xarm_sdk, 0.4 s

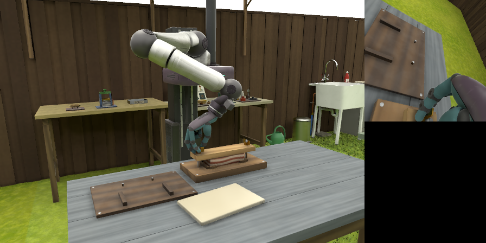R 412 -159 96, 2 -1 -100, -34 -94 0, 4, tips -4 39 120, 22 49 122, 11 66 127, -10 43 56, -22 42 51. Base. Camera 1225 -573 397, -90 39 -21, 40 92 -2
arm.set_servo_cartesian([412.1, -158.6, 96.0, 179.8, -1.2, -20.1])
arm.set_gripper_position(32)
arm.move_thumb(-3.8, 39.2, 119.9)
arm.move_index(21.8, 49.5, 121.9)
arm.move_middle(11.4, 66.3, 126.5)
arm.move_ring(-10.1, 43.2, 55.8)
arm.move_little(-21.8, 41.5, 51.1)
base.move(0.0, 0.0, 0.0)

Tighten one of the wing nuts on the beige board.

arm.set_servo_cartesian([410.1, -158.2, 96.8, 179.8, -1.1, -17.6])
arm.set_gripper_position(2)
arm.move_thumb(14.8, 42.3, 122.6)
arm.move_index(23.0, 54.5, 123.9)
arm.move_middle(6.3, 56.6, 123.6)
arm.move_ring(-10.1, 42.2, 57.8)
arm.move_little(-20.8, 40.5, 53.1)
base.move(-0.7, 0.0, 0.0)
